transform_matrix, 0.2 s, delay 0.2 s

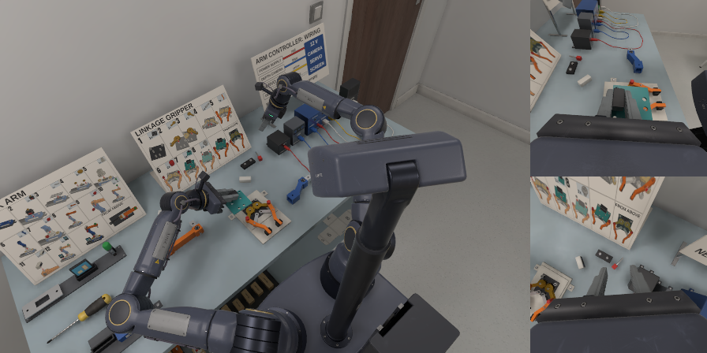R 664 -293 190, 37 28 -88, 59 -81 -1, 41. L 492 -16 138, 0 -84 -54, -100 0 -1, 19. Base. Camera -129 261 1007, 54 -36 -76, -62 -78 -6
right matrix: 0.716 0.589 0.375 0.664 0.517 -0.808 0.282 -0.293 0.469 -0.008 -0.883 0.190; gripper: 0.041
left matrix: -0.008 -1.000 -0.001 0.492 -0.542 0.005 -0.840 -0.016 0.840 -0.006 -0.542 0.138; gripper: 0.019
base: 0.000 0.000 0.000

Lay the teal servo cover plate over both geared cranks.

right matrix: 0.715 0.589 0.375 0.664 0.517 -0.808 0.283 -0.292 0.470 -0.008 -0.883 0.190
left matrix: -0.007 -1.000 -0.001 0.492 -0.543 0.005 -0.839 -0.015 0.839 -0.006 -0.543 0.138; gripper: 0.000
base: -0.007 0.038 0.049
